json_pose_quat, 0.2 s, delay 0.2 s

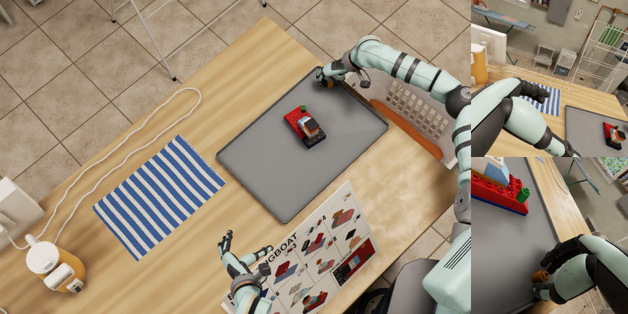R 523 -589 24, 0 0 -100, 99 17 0, 23, tips 12 21 104, 21 58 105, 5 57 105. L 547 43 362, -15 -84 -53, -98 6 19, 81, tips 13 10 103, 18 -89 104, 3 -90 105. Base. Camera 355 363 1701, 20 -35 -92, -94 -34 -8
{"right": {"position": [0.523, -0.589, 0.024], "rotation": [0.000, -0.644, -0.765, 0.000], "gripper": 0.023, "thumb": [0.012, 0.021, 0.104], "index": [0.021, 0.058, 0.105], "middle": [0.005, 0.057, 0.105]}, "left": {"position": [0.547, 0.043, 0.362], "rotation": [0.406, 0.633, -0.603, 0.267], "gripper": 0.081, "thumb": [0.013, 0.010, 0.103], "index": [0.018, -0.089, 0.104], "middle": [0.003, -0.090, 0.105]}, "base": [0.000, 0.000, 0.000]}

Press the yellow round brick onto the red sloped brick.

{"right": {"position": [0.523, -0.589, 0.025], "gripper": 0.015, "thumb": [0.012, 0.027, 0.104], "index": [0.020, 0.054, 0.105], "middle": [0.005, 0.052, 0.105]}, "left": {"middle": [0.003, -0.089, 0.105]}}
